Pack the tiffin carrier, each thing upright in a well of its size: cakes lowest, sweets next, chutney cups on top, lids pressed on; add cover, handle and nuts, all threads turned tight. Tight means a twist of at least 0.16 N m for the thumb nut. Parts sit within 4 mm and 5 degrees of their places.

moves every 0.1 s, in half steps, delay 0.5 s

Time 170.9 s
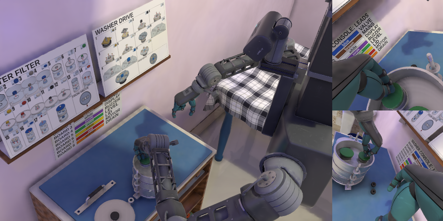C543 R539788548500600500404500472040t515509624i515584626m506543574r490540566e644727594 L502807505499600502551502414000t514449621i522453623m504452623r487449622e534766394

L507488491
L503472492t507474485i499515492m503509496
L499460498
L500470500
Lt503482489i498512495m499508496
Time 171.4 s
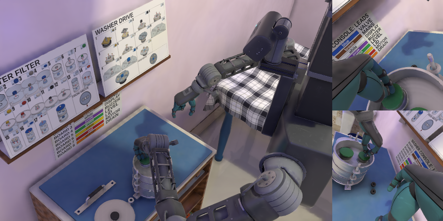C543 R539788548500600500404500472040t515509624i515584626m506543574r490540566e644727594 L502807505499600502551502414000t513448620i521453623m503453623r487449622e534766394

L502500499t500490493i498507497m498505498
Lt499498497i498502500m498503499
Lt498510503i498494502m499498501
Lt499510504i500494503m499497502
Lt499512504i501490504m500499500r501500499
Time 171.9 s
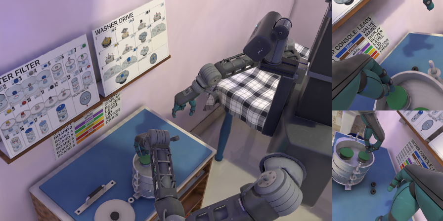C543 R539788548500600500404500472040t515509624i515584626m506543574r490540566e644727594 L502801504500600501551501414000t516445620i523451624m506451625r487449622e532765393

Lt496532507i502474505m501507488r502508491
Lt497548507i500458502m502509469r504517472
Lt495562504i497450498m500504458r503512455
Lt496544499i496470496m500497468r501502458
Lt502524496i497480495m501494482r499496476
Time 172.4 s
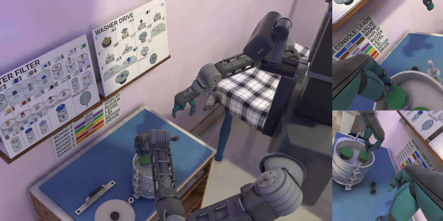C543 R540788548500600500404500472040t515509624i515584626m506543574r490540566e644727594 L502801504500600501551501414000t514444618i523450625m503453624r487449622e532764393

Lt503512498i496489497
Li496492497r500498497
Lm501500499r500498497
Li498499499m501500499
hold
